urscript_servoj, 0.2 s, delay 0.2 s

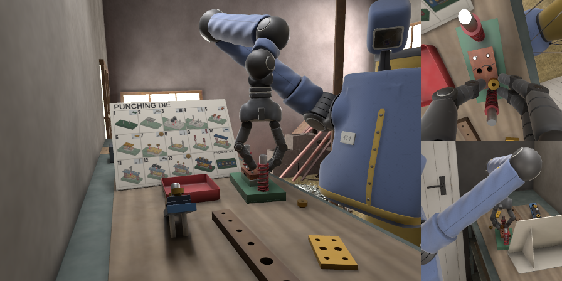R joints 132 23 -107 124 -68 32 45, 557 -3 94, 0 1 -100, -84 54 0, 23, tips 0 -23 176, 15 22 177, -15 22 177. Torso joints 456. Camera 1019 638 281, -43 -89 -15, -90 44 -3
servoj([2.3125, 0.4041, -1.8613, 2.1676, -1.1872, 0.5653, 0.7802])
rq_move(216)
set_thumb([0.000, -0.023, 0.176])
set_index([0.015, 0.022, 0.177])
set_middle([-0.015, 0.022, 0.177])
set_torso([0.456])

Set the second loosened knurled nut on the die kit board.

servoj([2.2872, 0.4113, -1.8315, 2.1717, -1.2183, 0.5567, 1.3753])
rq_move(232)
set_thumb([0.000, -0.018, 0.177])
set_index([0.015, 0.016, 0.178])
set_middle([-0.015, 0.016, 0.178])
set_torso([0.457])
